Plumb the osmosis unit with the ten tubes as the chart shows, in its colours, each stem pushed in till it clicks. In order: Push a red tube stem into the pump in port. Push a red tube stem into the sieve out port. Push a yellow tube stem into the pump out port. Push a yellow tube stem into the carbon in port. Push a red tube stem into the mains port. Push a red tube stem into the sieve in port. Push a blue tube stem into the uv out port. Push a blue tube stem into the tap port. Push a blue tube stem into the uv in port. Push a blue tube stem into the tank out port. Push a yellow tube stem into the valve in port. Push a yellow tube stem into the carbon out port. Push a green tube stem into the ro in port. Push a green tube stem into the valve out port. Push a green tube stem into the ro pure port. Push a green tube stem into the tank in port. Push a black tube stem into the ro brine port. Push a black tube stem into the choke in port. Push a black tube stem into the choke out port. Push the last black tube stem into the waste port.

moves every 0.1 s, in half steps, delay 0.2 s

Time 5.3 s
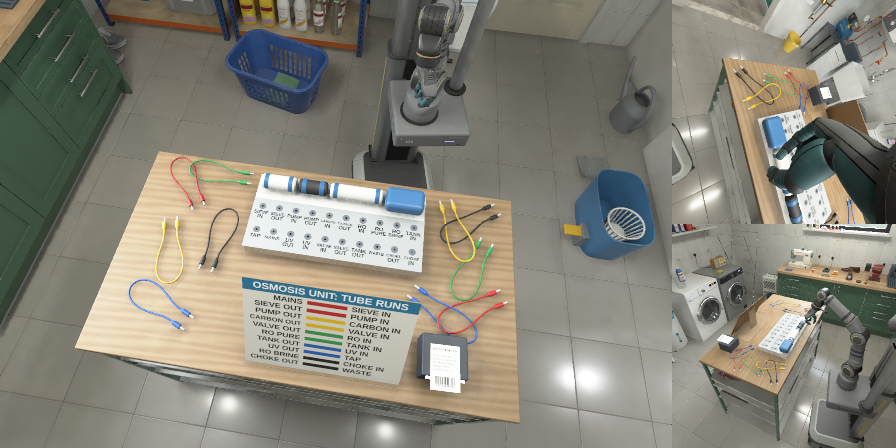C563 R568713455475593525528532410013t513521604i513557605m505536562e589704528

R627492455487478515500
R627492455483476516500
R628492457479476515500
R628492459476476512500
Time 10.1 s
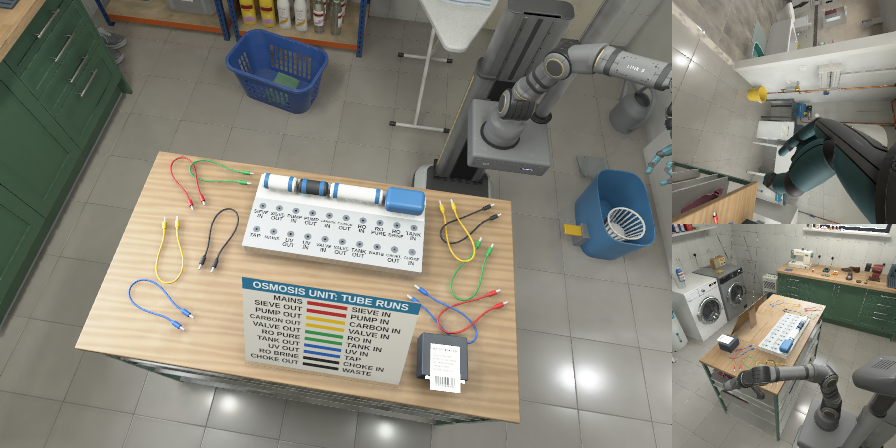C563 R703711393453580464556496417017t513518604i513560605m505536563e669706488

B501526462
B501531454
B501535447
B502540442
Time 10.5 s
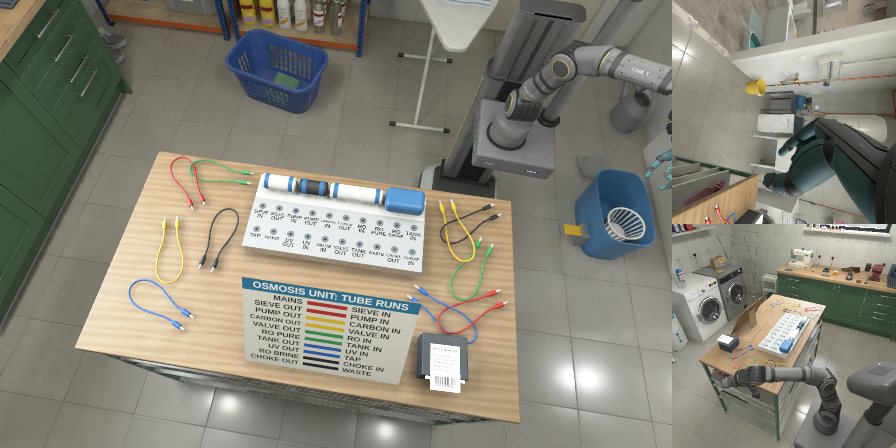C563 R701711388450580468549496413017t513518604i513560605m505536563e676706486

B503544436
B503547431
B503550425
B504553421
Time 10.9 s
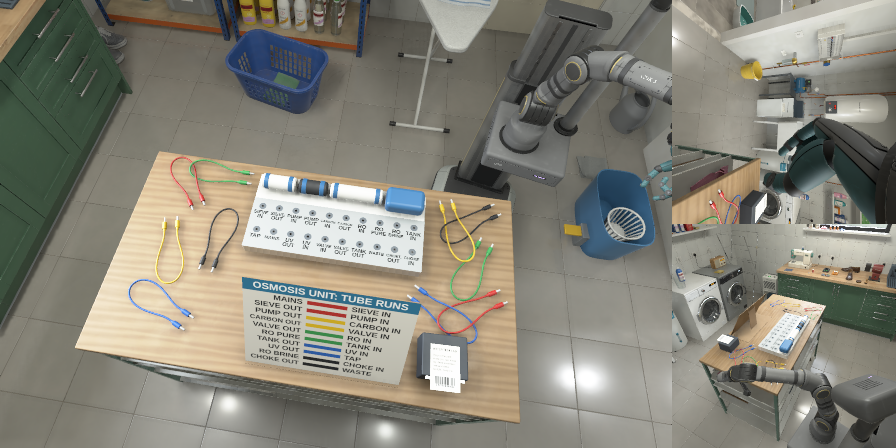C563 R694711380445580477534496406017t513518604i513560605m505536563e686706480

B504557417
B505559415
B505560412
B505561409
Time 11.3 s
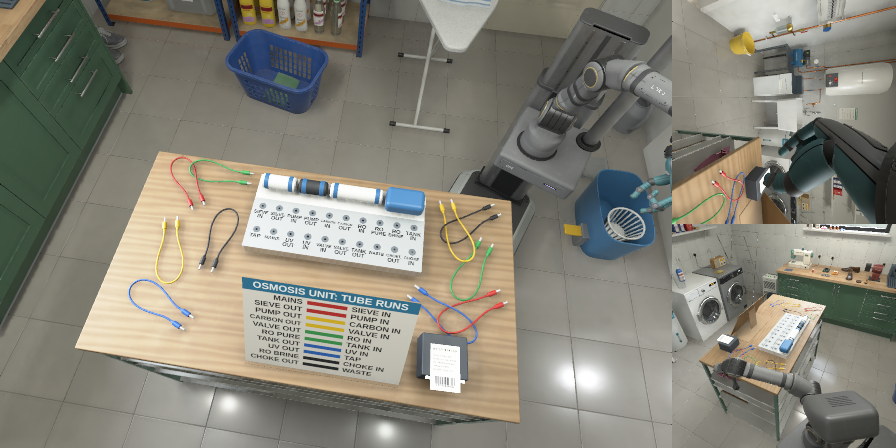C563 R684711372442580490512496401017t513518604i513560605m505536563e698706471

B505562408
B505563407
B505563407
B505563407
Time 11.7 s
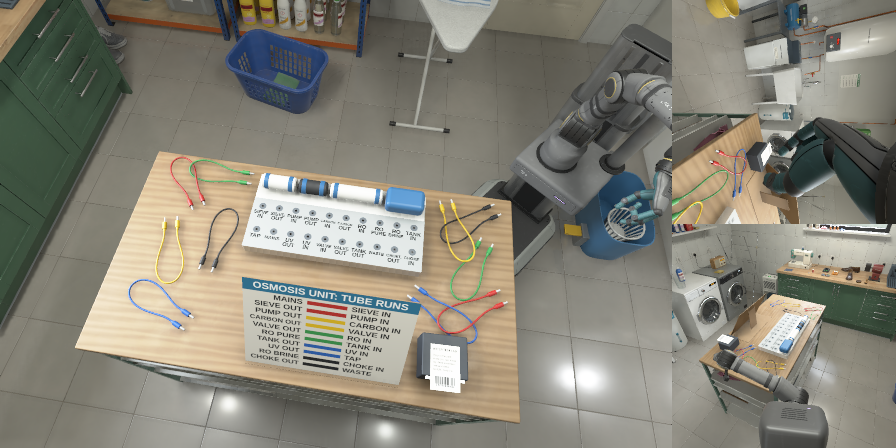C563 R670711365441580504487496401017t513518604i513560605m505536563e708706458

B505562409
B505561411
B505559413
B505557416
